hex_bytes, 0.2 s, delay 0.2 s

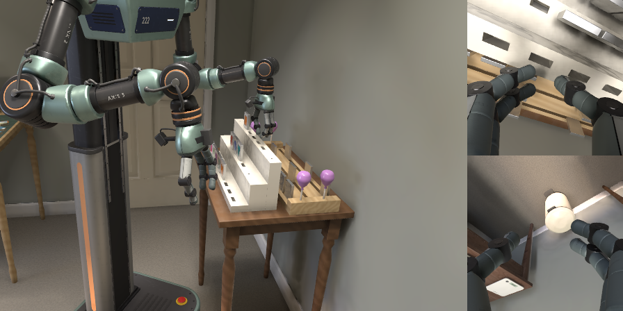R -50 365 711, 19 98 -7, 32 0 95, 56, tips 0 -37 145, 12 36 146, -12 36 146. L 127 419 1305, 0 100 2, -56 -2 83, 20, tips 0 19 145, 12 -19 147, -12 -18 147. Base. Camera 630, 2 37 93, 100 -6 0

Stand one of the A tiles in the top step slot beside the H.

8008008008008008008D48008008008008008008008008007087C788281585EC6DD75800800800800800800800800800800800800
